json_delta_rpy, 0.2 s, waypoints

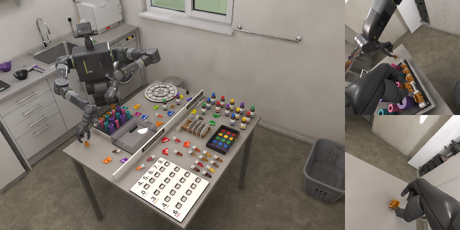R 639 -136 59, 0 -1 -100, 46 -89 1, 19, tips 15 23 124, 15 71 125, 6 43 74, -10 40 66, -21 39 60. L 394 78 140, 0 0 -100, -64 77 1, 4, tips 15 -32 124, 16 -58 126, 6 -45 63, -10 -43 56, -22 -42 51. Base. Camera 2068 181 1313, -76 16 -63, 25 97 -6

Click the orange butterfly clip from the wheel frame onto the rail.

{"right": {"position": {"x": -0.1, "y": 0.5, "z": -0.1}, "thumb": {"thumb_x": 0.0, "thumb_y": -0.5, "thumb_z": 0.0}, "index": {"index_x": -0.1, "index_y": -0.3, "index_z": -0.1}, "middle": {"middle_x": 0.1, "middle_y": 0.2, "middle_z": -0.2}, "ring": {"ring_x": 0.0, "ring_y": -0.1, "ring_z": -0.1}, "little": {"little_x": -0.5, "little_y": 0.9, "little_z": -1.3}}, "left": {"position": {"x": 3.0, "y": -9.6, "z": -34.1}, "rotation": {"roll": -0.5, "pitch": -0.1, "yaw": -0.3}, "grip": 0.00, "thumb": {"thumb_x": 1.9, "thumb_y": -15.3, "thumb_z": -4.8}, "index": {"index_x": 2.2, "index_y": 14.8, "index_z": -5.2}, "middle": {"middle_x": 0.0, "middle_y": -0.1, "middle_z": 0.0}, "ring": {"ring_x": -0.1, "ring_y": -0.2, "ring_z": 0.0}, "little": {"little_x": 0.7, "little_y": 0.8, "little_z": 0.4}}, "base": {"forward": 0.0, "left": 0.1, "turn_left": 0.0}}
